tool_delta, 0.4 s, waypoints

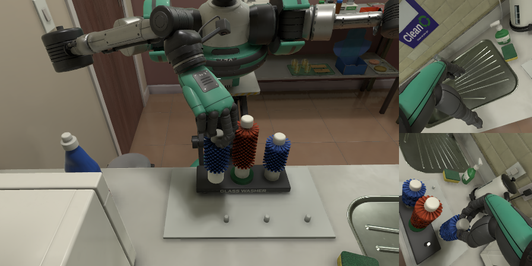R 22 337 394, 0 100 0, 59 0 -81, 20, tips 15 29 124, 24 64 126, 6 64 125, -10 42 59, -21 40 54. L 448 225 418, 0 100 0, -6 0 100, 96, tips 15 12 123, 21 -106 124, 4 -106 125, -13 -107 122, -28 -104 102. Camera 546, -2 64 76, 100 4 0

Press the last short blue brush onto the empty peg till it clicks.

R517459498501500498485t501507498i499495499m500498499r500500500l500500500 L500500500500500500500
